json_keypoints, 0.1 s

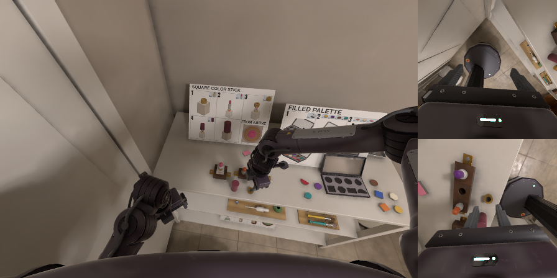R 434 -194 915, 0 0 -100, -98 -18 0, 38. L 284 130 1015, 0 0 -100, 53 -85 0, 110. Base. Camera 129 -2 1632, 61 -1 -80, -1 -100 0
{"right": {"points": [434.4, -193.5, 1034.7, 462.9, -188.4, 914.7, 406.1, -198.9, 914.7]}, "left": {"points": [284.5, 131.0, 1134.6, 318.6, 75.3, 1014.7, 249.8, 185.6, 1014.4]}, "base": [0.0, 0.0, 0.000]}

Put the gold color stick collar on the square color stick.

{"right": {"points": [432.4, -195.3, 1007.8, 462.5, -190.0, 887.9, 402.7, -201.2, 887.8]}, "left": {"points": [284.8, 131.4, 1134.4, 319.0, 75.6, 1014.6, 250.2, 185.9, 1014.2]}, "base": [0.1, -0.2, 0.000]}
